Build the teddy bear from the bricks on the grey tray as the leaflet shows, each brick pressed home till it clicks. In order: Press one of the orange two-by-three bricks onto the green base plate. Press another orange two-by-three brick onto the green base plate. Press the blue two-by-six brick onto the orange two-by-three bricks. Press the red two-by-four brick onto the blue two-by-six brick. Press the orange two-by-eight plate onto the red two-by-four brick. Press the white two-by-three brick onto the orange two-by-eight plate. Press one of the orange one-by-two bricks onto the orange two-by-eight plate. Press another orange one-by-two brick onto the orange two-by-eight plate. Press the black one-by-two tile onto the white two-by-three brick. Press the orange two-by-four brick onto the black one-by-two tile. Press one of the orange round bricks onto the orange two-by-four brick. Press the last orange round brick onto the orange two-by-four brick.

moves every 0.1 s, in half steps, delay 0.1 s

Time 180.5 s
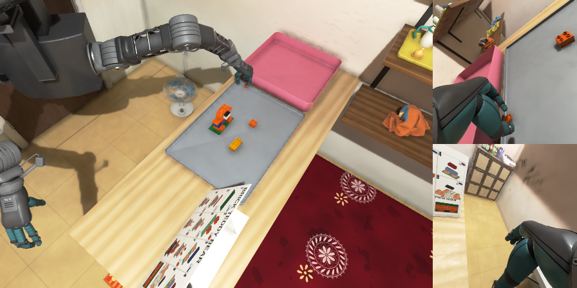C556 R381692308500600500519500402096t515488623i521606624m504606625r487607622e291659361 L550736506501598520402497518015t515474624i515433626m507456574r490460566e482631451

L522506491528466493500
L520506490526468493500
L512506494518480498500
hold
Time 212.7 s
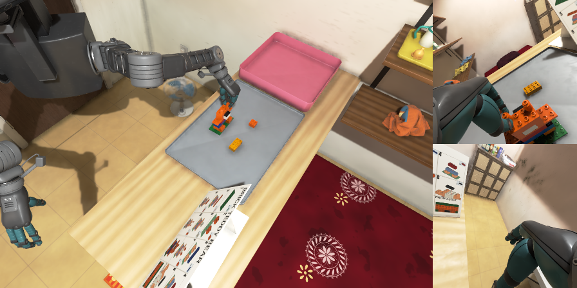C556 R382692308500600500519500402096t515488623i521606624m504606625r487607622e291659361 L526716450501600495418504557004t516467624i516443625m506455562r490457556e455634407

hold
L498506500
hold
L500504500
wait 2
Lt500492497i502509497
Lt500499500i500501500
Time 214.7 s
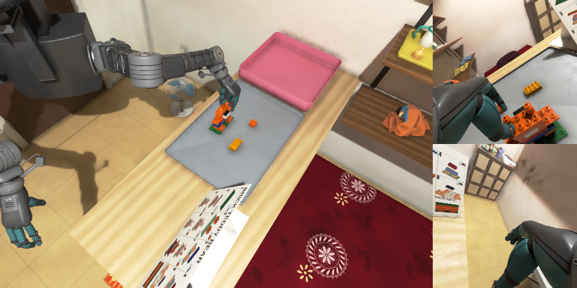C556 R382692308500600500519500402096t515488623i521606624m504606625r487607622e291659361 L527716450501600495418503557017t516476624i515432626m507457573r490460566e455634407

L498474500500500498500t499501500
L502466498t500494499
L502472498t500493499
L500486500
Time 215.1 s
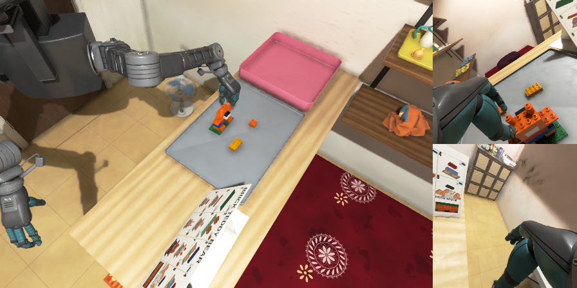C556 R381692308500600500519500402096t515488623i521606624m504606625r487607622e291659361 L526712450501600495418504557020t514479625i515432626m507456574r490460566e453633407

hold
hold
hold
L508500496502500502500
L516500490506500502500
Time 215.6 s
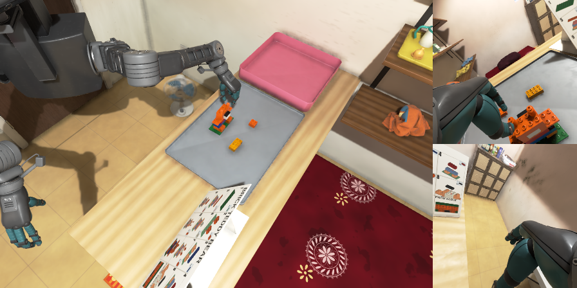C556 R382692308500600500519500402096t515488623i521606624m504606625r487607622e291659361 L526710450501600495418504557015t515474624i515432626m507456574r490460566e452632406

L522500485506500502500
L520500486506500502500
L514504492
L506508498
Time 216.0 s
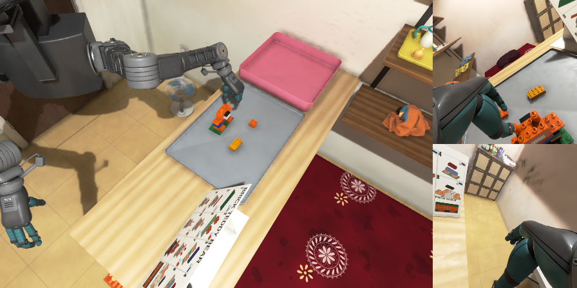C556 R382692308500600500519500402096t515488623i521606624m504606625r487607622e291659361 L530710448500600499418501557015t515474624i515432626m507456574r490460566e452634405

L498512500
L496514500
L496514500500500502500
L496512500e502498502
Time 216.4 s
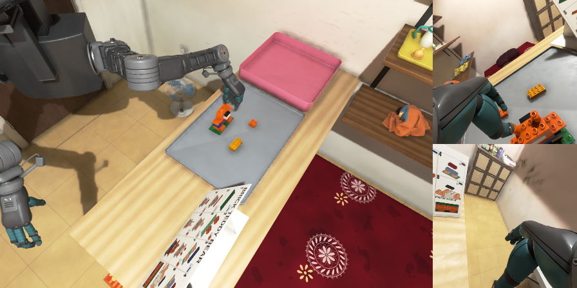C556 R382692308500600500519500402096t515488623i521606624m504606625r487607622e291659361 L530712447500600500418500557015t515474624i515432626m507456574r490460566e453635405

Le502498502
Lt500499500
L500506500
L502502500500500498500
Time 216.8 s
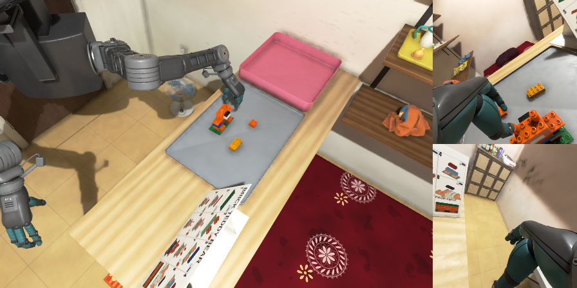C556 R382692308500600500519500402096t515488623i521606624m504606625r487607622e291659361 L530712447499600500418499557015t515474624i515432626m507456574r490460566e453635405

L502496500t500498500
L502484500t500498500
L502464500
L502450498
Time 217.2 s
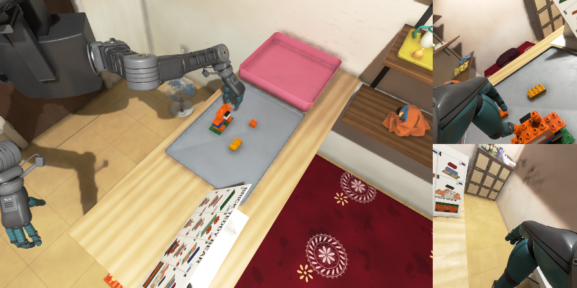C556 R381692308500600500519500402096t515488623i521606624m504606625r487607622e291659361 L530710448499600500418499557014t515473624i515432626m507456574r490460566e452634405

L500462498t500501500
hold
hold
hold
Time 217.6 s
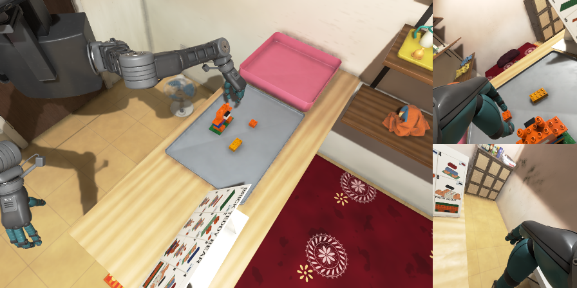C556 R381692308500600500519500402096t515488623i521606624m504606625r487607622e291659361 L530704447499600500418500557015t515474624i515432626m507456574r490460566e450632405

L492464506t500506500i500495500e488482504
L482432512t500517500i500483500e478470507
L465424525i500484500
L453444533
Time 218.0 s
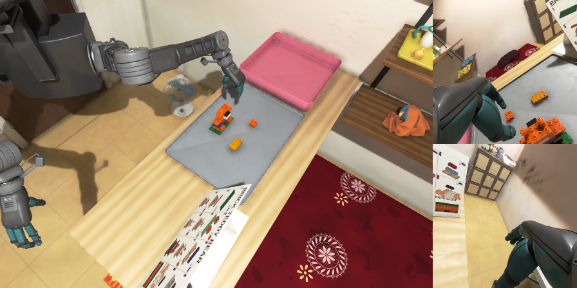C556 R382692308500600500519500402096t515488623i521606624m504606625r487607622e291659361 L528696449500600500418500557030t515484625i515422626m507456575r490460566e448629405

L449462535
L457472529
L467480523
L474486519500500500500
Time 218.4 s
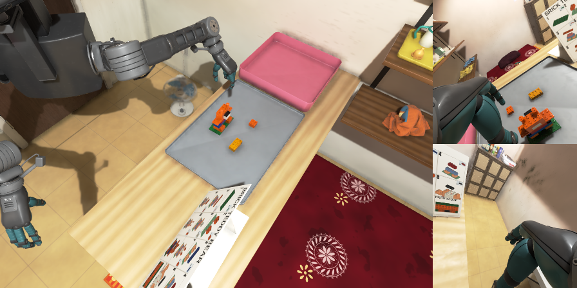C556 R381692308500600500519500402096t515488623i521606624m504606625r487607622e291659361 L519688455500600500418500557040t515491624i515416626m507456575r490460566e444625406

L484492512
L494498504
hold
hold
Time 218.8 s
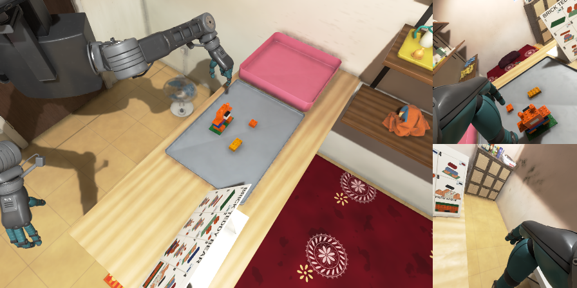C556 R381692308500600500519500402096t515488623i521606624m504606625r487607622e291659361 L516687457500600500418500557040t515491624i515416626m507456575r490460566e443624406

hold
hold
hold
hold
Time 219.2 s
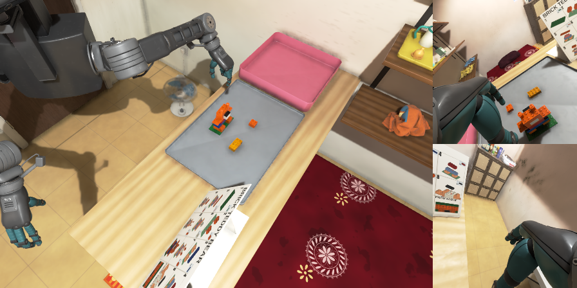C556 R381692308500600500519500402096t515488623i521606624m504606625r487607622e291659361 L516687457500600500418500557040t515491624i515416626m507456575r490460566e443624406

hold
hold
hold
hold
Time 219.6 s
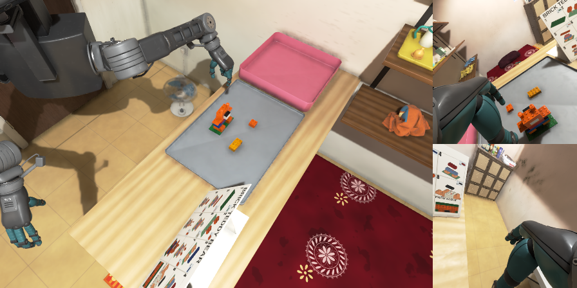C556 R381692308500600500519500402096t515488623i521606624m504606625r487607622e291659361 L516687457500600500418500557040t515491624i515416626m507456575r490460566e443624406

done
